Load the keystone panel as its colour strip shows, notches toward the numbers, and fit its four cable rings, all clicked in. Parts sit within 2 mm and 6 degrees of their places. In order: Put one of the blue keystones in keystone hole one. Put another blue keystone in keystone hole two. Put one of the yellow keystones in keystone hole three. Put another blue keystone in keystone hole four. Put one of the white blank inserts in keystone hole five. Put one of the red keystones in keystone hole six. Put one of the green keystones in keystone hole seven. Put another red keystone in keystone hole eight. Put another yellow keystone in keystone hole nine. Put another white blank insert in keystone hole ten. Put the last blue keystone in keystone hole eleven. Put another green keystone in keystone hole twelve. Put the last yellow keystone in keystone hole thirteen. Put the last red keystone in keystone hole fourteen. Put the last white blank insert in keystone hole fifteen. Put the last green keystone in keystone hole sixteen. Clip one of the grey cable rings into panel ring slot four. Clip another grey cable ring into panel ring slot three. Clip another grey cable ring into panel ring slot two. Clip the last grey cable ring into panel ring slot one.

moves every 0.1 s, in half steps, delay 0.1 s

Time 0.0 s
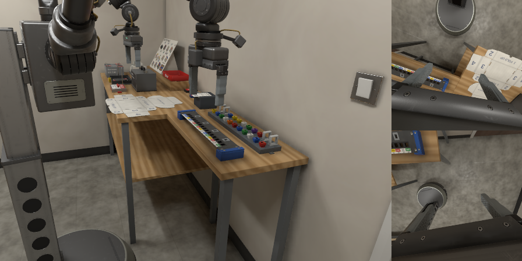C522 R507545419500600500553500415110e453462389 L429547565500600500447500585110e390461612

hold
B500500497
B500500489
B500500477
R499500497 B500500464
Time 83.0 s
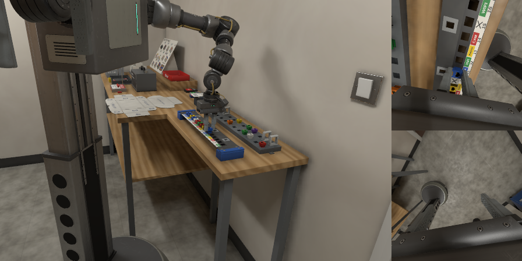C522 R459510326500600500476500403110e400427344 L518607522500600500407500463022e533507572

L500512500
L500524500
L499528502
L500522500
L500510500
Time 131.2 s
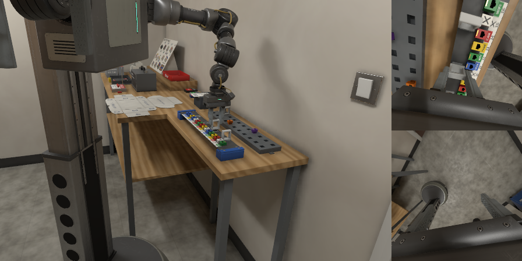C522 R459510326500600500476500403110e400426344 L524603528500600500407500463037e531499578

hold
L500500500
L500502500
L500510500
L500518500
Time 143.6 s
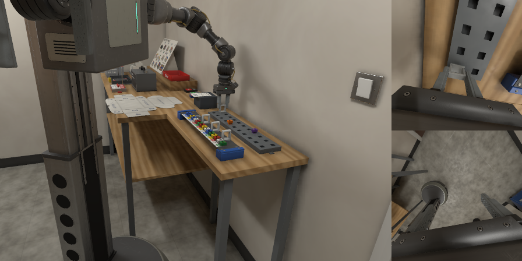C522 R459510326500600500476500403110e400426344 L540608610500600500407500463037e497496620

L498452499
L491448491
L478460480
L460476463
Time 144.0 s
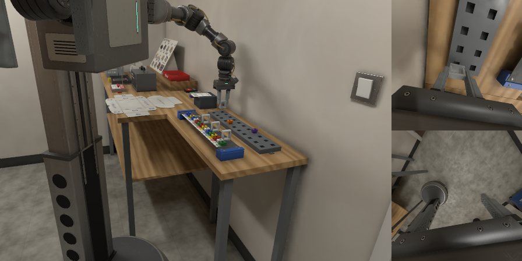C522 R459510326500600500476500403110e400426344 L539600609500600500407500463037e492493623

L444492446
L431498432
L421500425
L416500423
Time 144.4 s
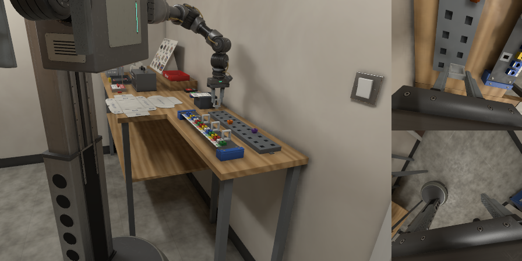C522 R459510326500600500476500403110e400426344 L527598597500600500407500463037e487493626

L416502421
L423504426
L435506437
L451508454
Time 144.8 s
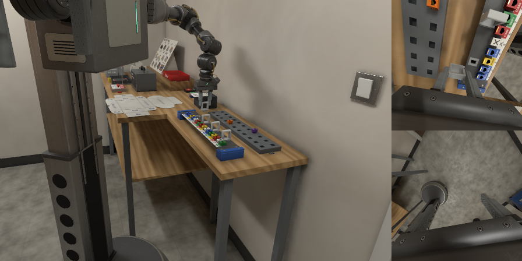C522 R459510326500600500476500403110e400426344 L511598581500600500407500463037e487494626

L469508472
L487510487
L496512496
L500516500
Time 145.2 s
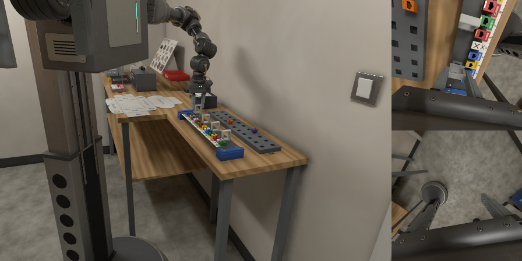C522 R459510326500600500476500403110e400426344 L505600576500600500407500463037e490496624

L502516501
L500510500
hold
hold
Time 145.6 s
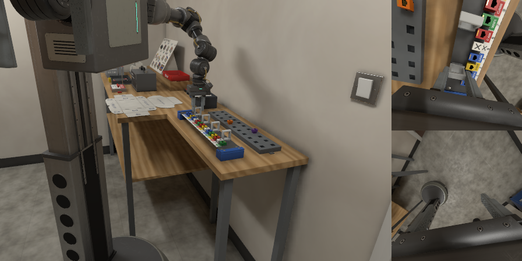C522 R459510326500600500476500403110e400426344 L505603576500600500407500463037e490497624

hold
L500510500
L500520500
L500526500
L498526499
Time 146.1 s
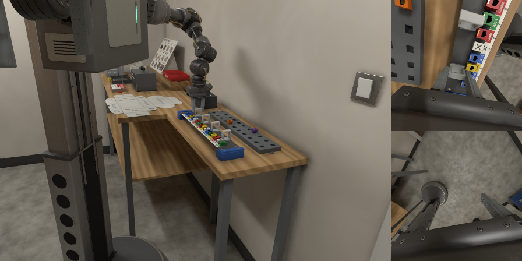C522 R459510326500600500476500403110e400426344 L505604576500600500407500463037e491497623

L498514499
L498500499
L498496499
hold
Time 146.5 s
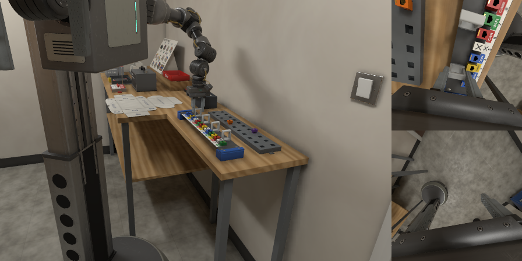C522 R459511327500600500476500403110e400427344 L505604576500600500407500463037e491498624

hold
hold
L498498499500500500512
L498500499
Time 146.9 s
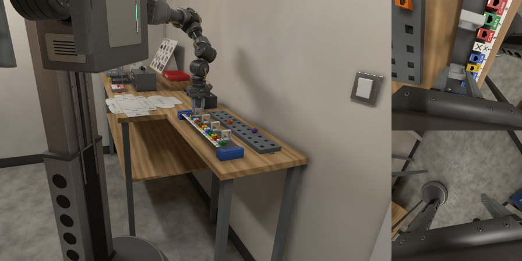C522 R459510326500600500476500403110e400426344 L505604576500600500407500463037e491498624

L498498499
L498492499
L500476500
L502462501
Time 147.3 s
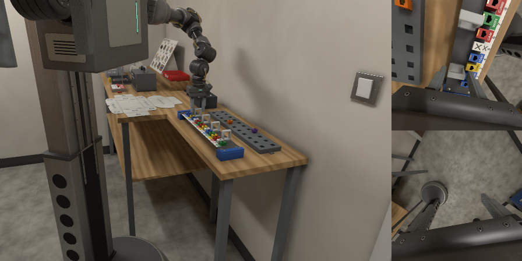C522 R459510326500600500476500403110e400426344 L505603576500600500407500463049e490497624

L500456500
L500454500
L500450500
L500444500
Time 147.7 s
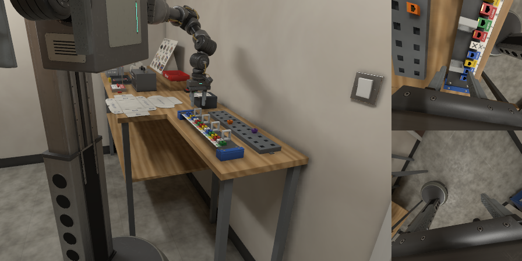C522 R459510326500600500476500403110e400426344 L505594576500600500407500463049e486494626

L500446500
L500452500
L500466500
L500478500
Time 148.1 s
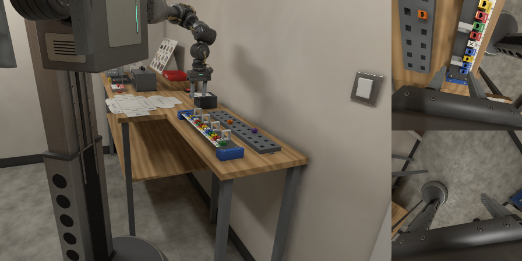C522 R459510326500600500476500403110e400426344 L505583576501600500407500463049e483491628

L500490500
hold
hold
hold
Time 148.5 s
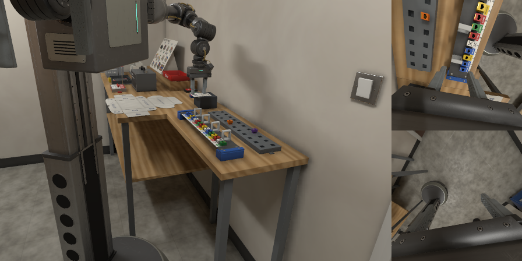C522 R459510326500600500476500403110e400426344 L505581576500600500407500463049e483491628

hold
hold
hold
hold
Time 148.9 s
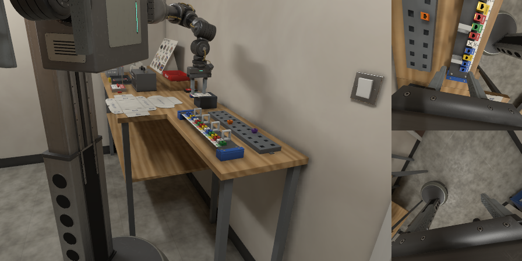C522 R459510326500600500476500403110e400426344 L505581576500600500407500463049e483491628

hold
hold
hold
hold
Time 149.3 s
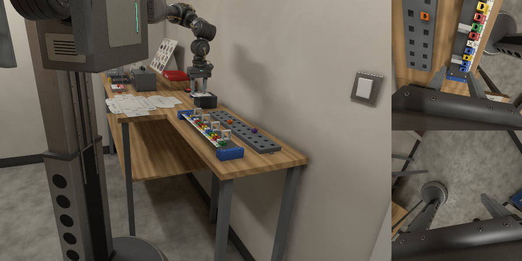C522 R459510326500600500476500403110e400426344 L505581576500600500407500463049e483491628

done
